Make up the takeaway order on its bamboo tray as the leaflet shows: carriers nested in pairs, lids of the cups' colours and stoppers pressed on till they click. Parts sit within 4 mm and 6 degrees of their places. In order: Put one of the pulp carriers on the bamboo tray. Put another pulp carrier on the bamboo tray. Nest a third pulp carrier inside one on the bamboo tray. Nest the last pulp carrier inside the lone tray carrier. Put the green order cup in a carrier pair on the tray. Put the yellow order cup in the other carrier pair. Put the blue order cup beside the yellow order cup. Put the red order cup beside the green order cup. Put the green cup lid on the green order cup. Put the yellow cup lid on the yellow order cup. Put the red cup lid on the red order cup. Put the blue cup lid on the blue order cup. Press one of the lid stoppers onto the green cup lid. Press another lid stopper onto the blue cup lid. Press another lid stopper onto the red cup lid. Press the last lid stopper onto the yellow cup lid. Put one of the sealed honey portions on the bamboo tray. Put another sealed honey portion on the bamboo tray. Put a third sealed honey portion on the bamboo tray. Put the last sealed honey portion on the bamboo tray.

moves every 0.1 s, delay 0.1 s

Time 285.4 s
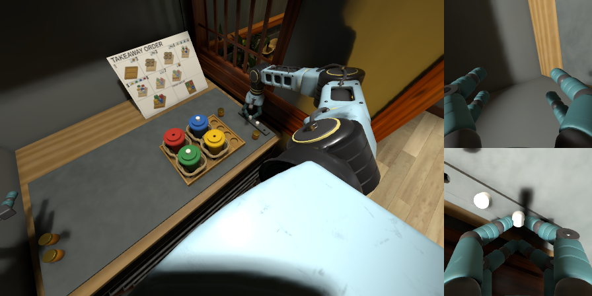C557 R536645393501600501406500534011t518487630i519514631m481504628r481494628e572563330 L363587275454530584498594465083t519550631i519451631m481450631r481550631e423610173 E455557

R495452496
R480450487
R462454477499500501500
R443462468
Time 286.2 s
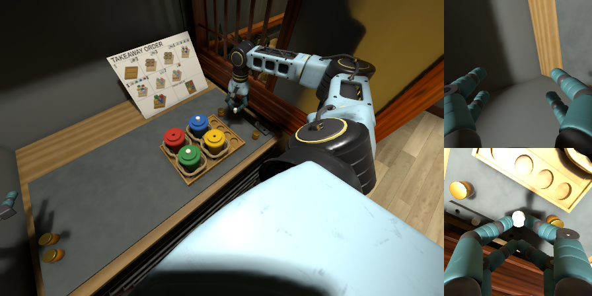C557 R509621378500600500406500534011t518488630i519515631m481504628r481494628e570560332 L363587275454530584498594465083t519550631i519451631m481450631r481550631e424610173 E455557

R421475455
R421475455
R421475455
R421476455500499501500
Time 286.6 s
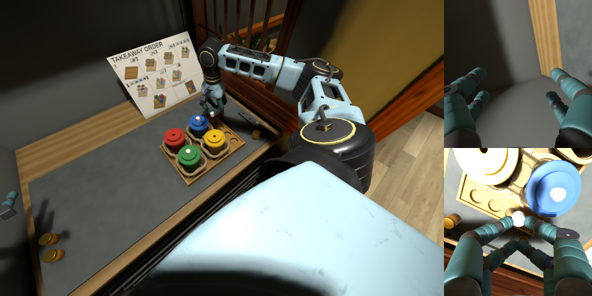C557 R484613364500600500406500534011t518488630i519515631m481504628r481494628e555565337 L363587275454530584498594465083t519550631i519451631m481450631r481550631e424610173 E455557

R421480455
R425490457
R432502461
R451513471
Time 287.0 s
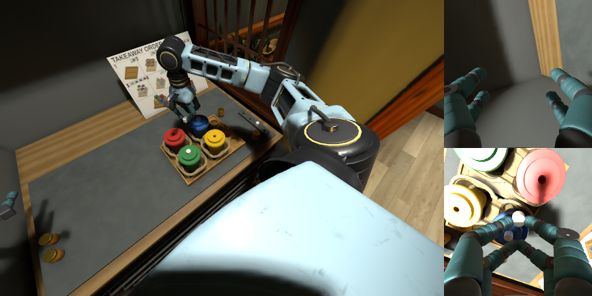C557 R460609351500600500406500534011t518488630i519515631m481504628r481494628e534569339 L363587275454530584498594465083t519550631i519451631m481450631r481550631e424610173 E455557

R470519481
R487516490
R496510496
hold
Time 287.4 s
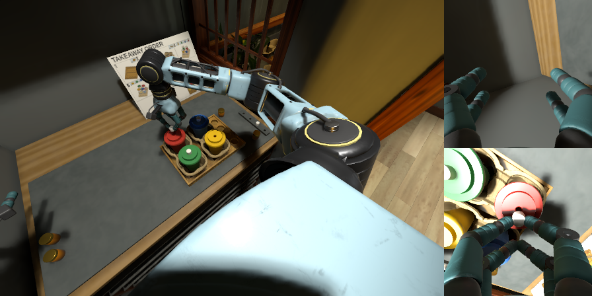C557 R452614346500600500406500534011t518488630i519515631m481504628r481494628e528571337 L363587275454530584498594465083t519550631i519451631m481450631r481550631e424610173 E455557

Rt500515494i500474487
hold
hold
hold
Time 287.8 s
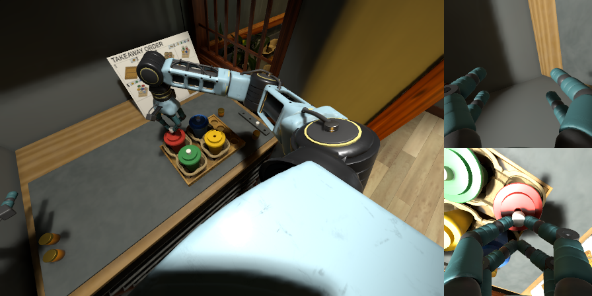C557 R452615346500600500406500534011t518487631i519514631m481504628r481494628e528572337 L363587275455530584498594465083t519550631i519451631m481450631r481550631e424610173 E455557

hold
R502500500
hold
hold
